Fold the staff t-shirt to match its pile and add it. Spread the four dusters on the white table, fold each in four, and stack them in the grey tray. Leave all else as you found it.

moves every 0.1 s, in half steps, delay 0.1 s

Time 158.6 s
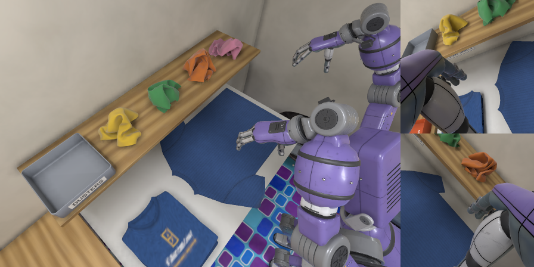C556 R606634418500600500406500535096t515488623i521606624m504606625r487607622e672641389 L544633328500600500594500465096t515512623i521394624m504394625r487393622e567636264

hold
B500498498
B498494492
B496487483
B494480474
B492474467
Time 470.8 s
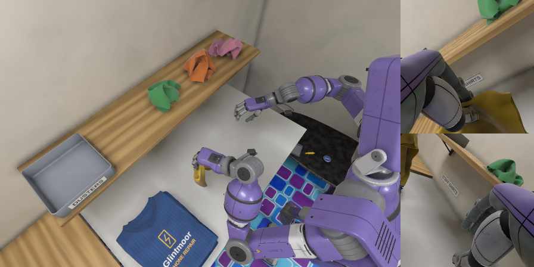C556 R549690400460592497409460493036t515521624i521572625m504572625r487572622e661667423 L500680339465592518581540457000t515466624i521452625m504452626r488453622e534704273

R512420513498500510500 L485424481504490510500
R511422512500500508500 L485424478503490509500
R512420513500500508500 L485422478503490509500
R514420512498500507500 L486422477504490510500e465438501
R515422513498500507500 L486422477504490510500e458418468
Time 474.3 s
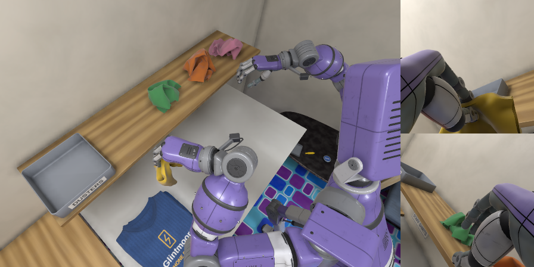C556 R540639401444583496418444494036t515521624i521572625m504572625r487572622e650651417 L472628317443581516578559478000t514466624i521452625m504452626r488453622e497660258

B522538499
B522538500
B522538500
B522537500
B521535499
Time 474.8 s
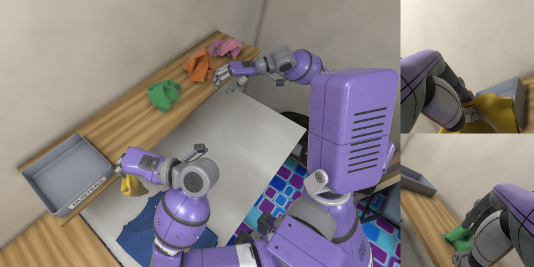C556 R518640393444583496417444494036t515521624i521572625m504572625r487572622e628651409 L450628310444581516578559478000t514466624i521452625m504452626r488453622e476660251

B519533499
B517529500
B514525500
B512521500
B509516500
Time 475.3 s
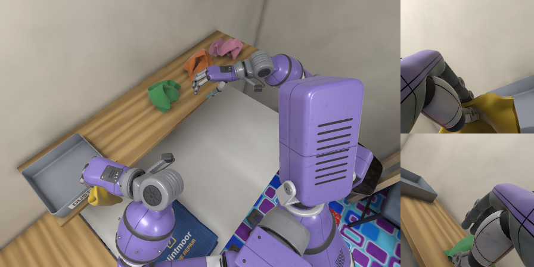C556 R500640387444583496417444494036t515521624i521572625m504572625r487572622e611651403 L432629304444581516578559478000t514466624i521452625m504452626r488453622e458660245

B507511500
B504506500
hold
hold
L503498500
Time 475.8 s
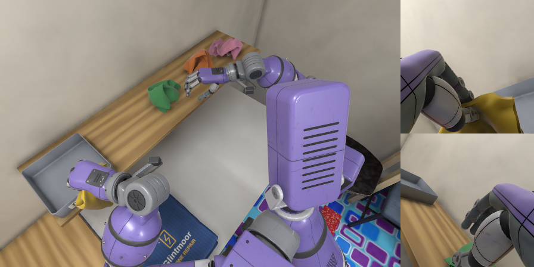C556 R494640386444583496417444494036t515521624i521572625m504572625r487572622e605651401 L426629302444581516578559478000t514466624i521452625m504452626r488453622e452660243

hold
hold
hold
hold
hold
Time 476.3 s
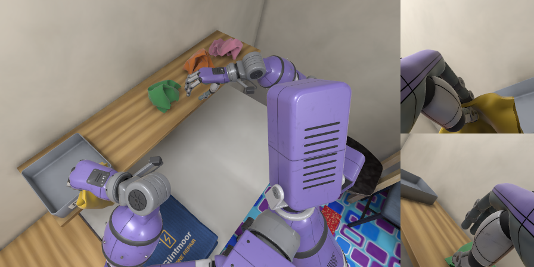C556 R495640386444583496417444494036t515521624i521572625m504572625r487572622e605651402 L427628302444581516578559478000t514466624i521452625m504452626r488453622e453660243

hold
hold
hold
hold
hold
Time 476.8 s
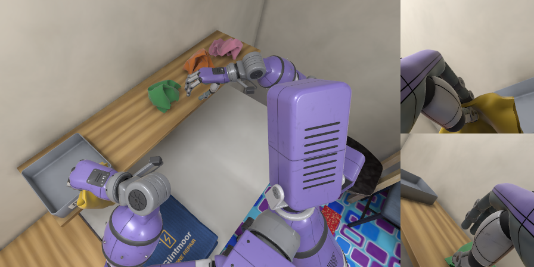C556 R495640386444583496417444494036t515521624i521572625m504572625r487572622e605651402 L427628302444581516578559478000t514466624i521452625m504452626r488453622e452660243

hold
hold
hold
hold
hold
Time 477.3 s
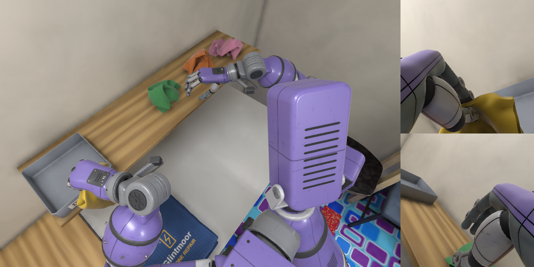C556 R495640386444583496417444494036t515521624i521572625m504572625r487572622e605651402 L427628302444581516578559478000t514466624i521452625m504452626r488453622e452660243

hold
hold
hold
hold
hold
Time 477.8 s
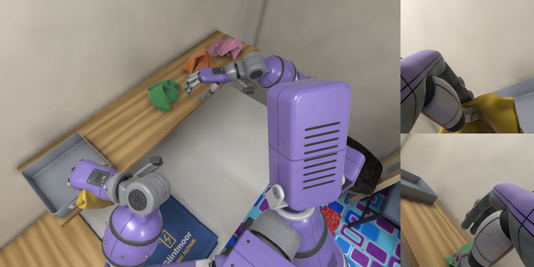C556 R495640386444583496417444494036t515521624i521572625m504572625r487572622e605651402 L427628302444581516578559478000t514466624i521452625m504452626r488453622e452660243

hold
hold
hold
L494502497499506499500
L486506494499514496500e505502465
L478510491497520494500e509502442
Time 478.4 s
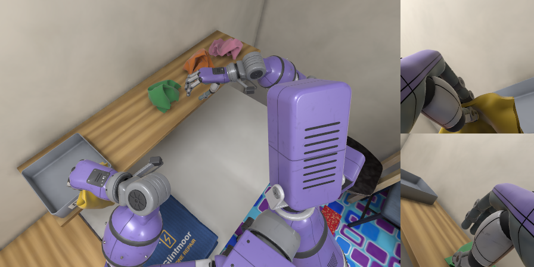C556 R495640386444583496417444494036t515521624i521572625m504572625r487572622e605651402 L426628302444581517578558476000t514466624i521452625m504452626r488453622e453660243

L472514491496526493500e511506442
L469514494496530490500
L468512498496532490500
L470512506497526491500
L471512511497522494500
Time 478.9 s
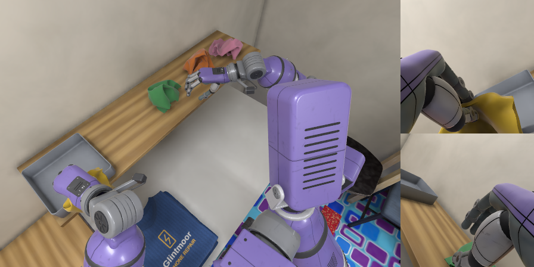C556 R495640386444583496417444494036t515521624i521572625m504572625r487572622e605651402 L420632301455586526574551457000t515466624i521452625m504452626r488453622e455662231

L470512518497516494500
L467510520496512496500
L465510525496510496500
L464512526496510496500
L467514526496508496500
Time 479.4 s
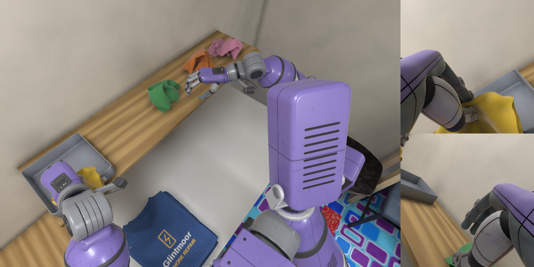C556 R495640386444583496417444494036t515521624i521572625m504572625r487572622e605651402 L412635305464589528570546445000t515466624i521452625m504452626r488453622e454663234

L470514526497504497500e495504532
L471514525497502497500e495506532
L471518525497500497500
L471518525497500497500
L471518525497500497500
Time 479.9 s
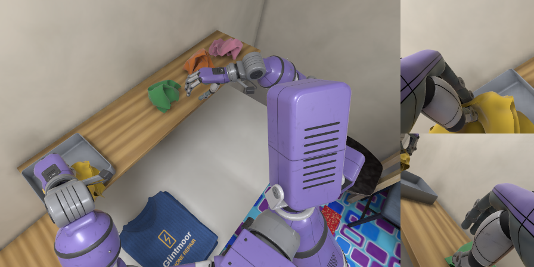C556 R495640386444583496417444494036t515521624i521572625m504572625r487572622e605651402 L404639312469591527569541441000t515466624i521452625m504452626r488453622e453664242

L473520523497500497500
L474524522497500497500
L478518518
L486514514499500499500
L493508507
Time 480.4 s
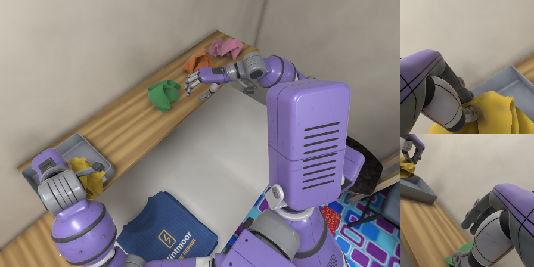C556 R495640386444583496417444494036t515521624i521572625m504572625r487572622e605651402 L397644318471592525570538439000t515466624i521452625m504452626r488453622e453664247

hold
hold
hold
hold
L494504506
L488510511499500499500
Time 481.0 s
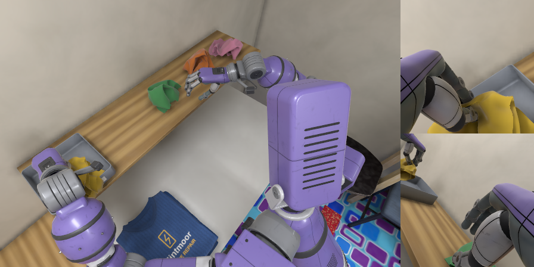C556 R495640386444583496417444494036t515521624i521572625m504572625r487572622e605651402 L396645319472593524570537439000t515466624i521452625m504452626r488453622e453664248

L481518518497500497500
L475522521496498496500
L474524522
L475524523497500497500
L474526522499500496500
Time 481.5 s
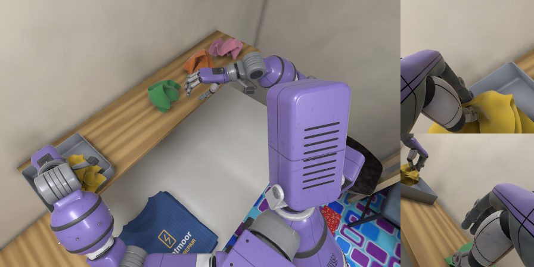C556 R495640386444583496417444494036t515521624i521572625m504572625r487572622e605651402 L391650323474594522571534439000t515466624i521452625m504452626r488453622e452663253

L475524521499500496500
L475524521497500497500
L477524522497500497500
L475526521497500497500
L477526519497500497500
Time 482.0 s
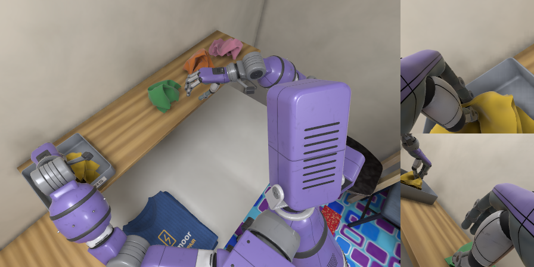C556 R495640386444583496417444494036t515521624i521572625m504572625r487572622e605651402 L385656328477595520572530438000t515466624i521452625m504452626r488453622e453662259

L478524518497500497500
L481524518497500497500
L484520515496500498500
L487518512
L487516510499500499500
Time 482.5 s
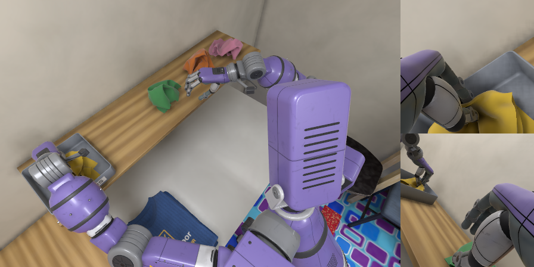C556 R495640386444583496417444494036t515521624i521572625m504572625r487572622e605651402 L380663333480597517573526437000t515466624i521452625m504452626r488453622e453660265

L488516508
L491512508
L496508504499498499500
L499504501
L500502500500500500500
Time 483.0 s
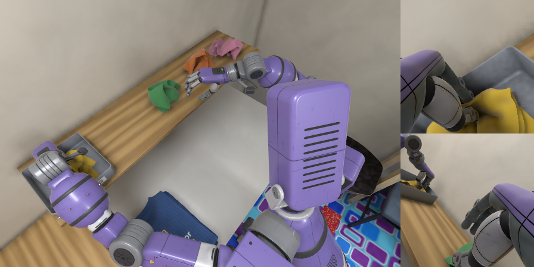C556 R495640386444583496417444494036t515521624i521572625m504572625r487572622e605651402 L378666335482597516574525437000t515466624i521452625m504452626r488453622e454659269

hold
hold
L500502500
L501504499
L501506499
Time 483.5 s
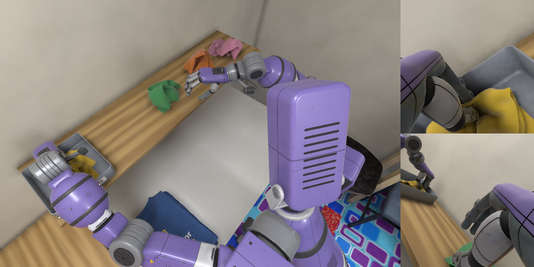C556 R495640386444583496417444494036t515521624i521572625m504572625r487572622e605651402 L378666335482597516574525437000t515466624i521452625m504452626r488453622e454659268

L501506499
hold
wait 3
Lt505461480i497523488m501511493r500498500
Lt503478491i499505497m500499497r499492500
L501498499t500500499i500488500m500483501r499482500
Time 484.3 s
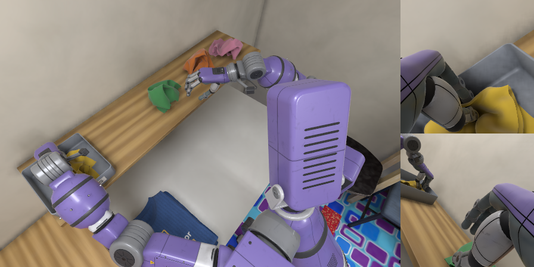C556 R495640386444583496417444494036t515521624i521572625m504572625r487572622e605651402 L378667335482597516574525437000t515466624i521452625m504452626r488453622e454660268

L501496499t500508501i500482501m500485500r500485500
L500494500t500512502i500480500m500483500r501491499
Li500489500m500488499r501494500
L500496500t500503500i500497499m500490499
L501494499i500502500
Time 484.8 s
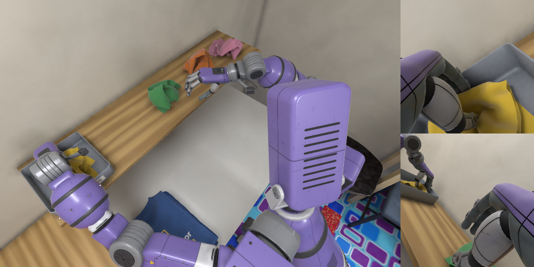C556 R495640386444583496417444494036t515521624i521572625m504572625r487572622e605651402 L378666335482597516574525437027t515474625i521431625m504432625r488435621e454660268

L501490499
L500490500t500497500i500499500m500496500r500501500
L501488499t501491498i500502499m500501500
L501482499t501483496i500507498m500504500
L503476497t502479493i499511497m500507499
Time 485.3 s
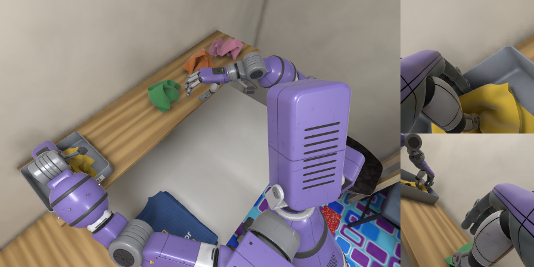C556 R495640386444583496417444494036t515521624i521572625m504572625r487572622e605651402 L378664334482597516574524437026t515471624i521432625m504426624r488433622e454659268

L504472496t501485495
L504470496t499516504i500494502m500502501r500499500
L503468497t499524506i501491503
L503482500t499524505
L503494500t500508501i500498500r500499500
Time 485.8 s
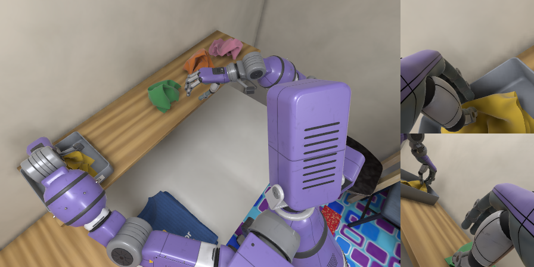C556 R495640386444583496417444494036t515521624i521572625m504572625r487572622e605651402 L379657333481597516574525437020t515468624i521434625m504432625r488433622e454655269

Lt500499499
Lt500496499
Li500501500
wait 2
L503490492497500497500
L505480482496500496500
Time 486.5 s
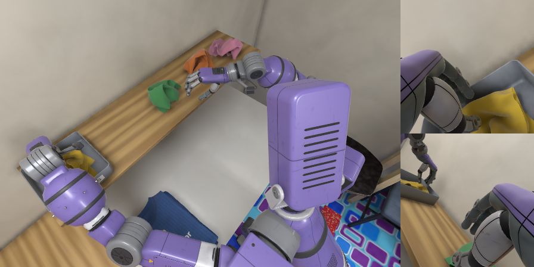C556 R495640386444583496417444494036t515521624i521572625m504572625r487572622e605651402 L380656333482597516574524437027t515474624i521433625m504432625r488432622e454654269

L512468469494500494500
L517466459492500491500
L520466454490500490500
L520476454490500490500
L522482451490500490500
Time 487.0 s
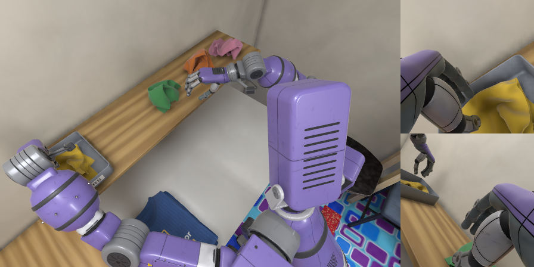C556 R495640386444583496417444494036t515521624i521572625m504572625r487572622e605651402 L383649324488599510575515436027t515474624i521433625m504432625r488432622e453649267

L524486450492500488500
L525490448492500488500
L525494448490500490500
L522496457490502490500
L516498468493500493500
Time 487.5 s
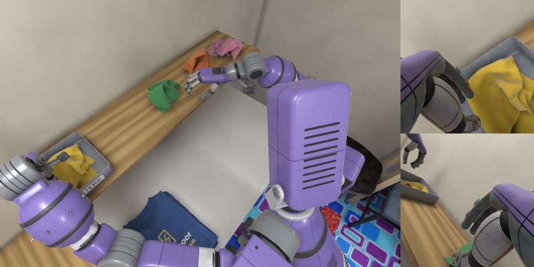C556 R495640386444583496417444494036t515521624i521572625m504572625r487572622e605651402 L390646310497600502576503435027t515474624i521433625m504432625r488432622e452647260

L509498483497500494500
hold
L500500500
hold
hold
hold
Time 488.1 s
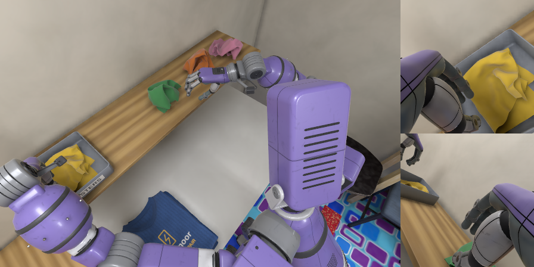C556 R495640386444583496417444494036t515521624i521572625m504572625r487572622e605651402 L392646307501600500576500435027t515474624i521433625m504432625r488432622e452647258

hold
L503500503 B500501500
L504500504 B500503500
L506500506 B500504500
L507500507e500498497 B500506500
L511500512 B500507500
L512500513 B500509500
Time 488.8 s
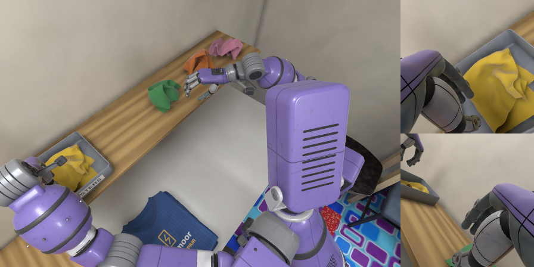C556 R494640385444583496417444494036t515521624i521572625m504572625r487572622e604651400 L392646307501600500576500435027t515474624i521433625m504432625r488432622e451647257

L512502516 B501510500
L514500517 B501511500
L516500520 B501512501
L519500520 B500514501
L521500522 B500515500
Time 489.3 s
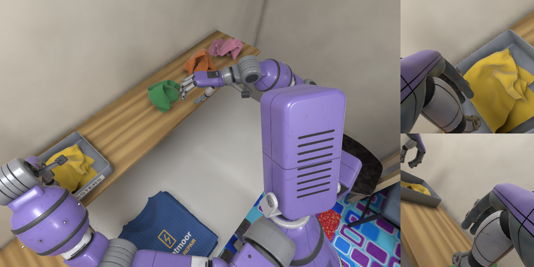C556 R490640381444583496417444494036t515521624i521572625m504572625r487572622e601650397 L392646308500600500576500435027t515474624i521433625m504432625r488432622e448648254

L521500522 B500515500
L522500523 B501516500
L523500527 B501517500
L522500526 B501517500
L525500526 B501517501
